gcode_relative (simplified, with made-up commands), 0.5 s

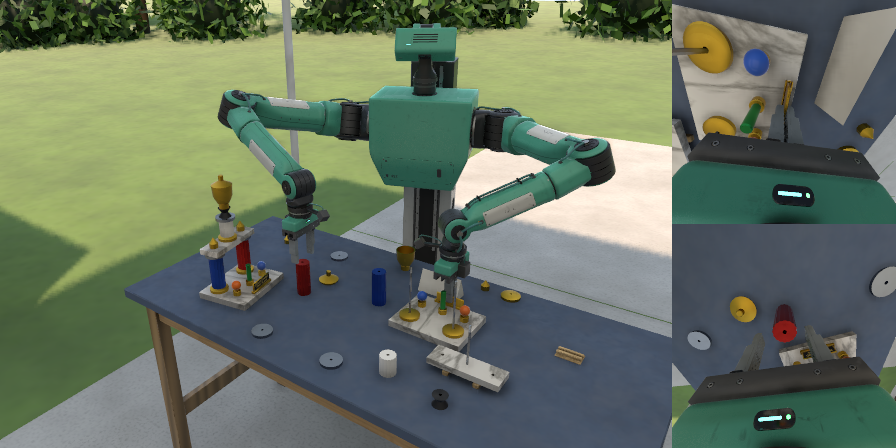R 571 -231 126, 1 0 -100, 97 -26 1, 60. L 555 180 48, 0 0 -100, -95 32 0, 3. Base. Camera 1886 344 869, -86 -31 -42, -33 95 -3

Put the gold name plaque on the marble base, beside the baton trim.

T1 G91 G1 X0.1 Y-1.7 Z-41.2
T2 G91 G1 X0.0 Y0.0 Z0.0 A0.0 B0.0 C0.0 S0.0
